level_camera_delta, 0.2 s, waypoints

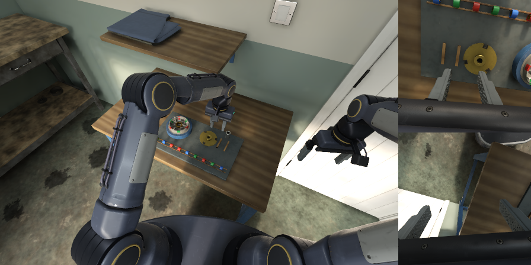R 394 524 285, 0 100 0, -100 0 10, 110. L 83 629 505, -1 100 -1, -92 0 39, 42. Base. Camera 784, 0 80 60, 100 0 0

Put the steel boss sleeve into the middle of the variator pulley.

R499500500500500500500 L536531520500505500500 B500500500
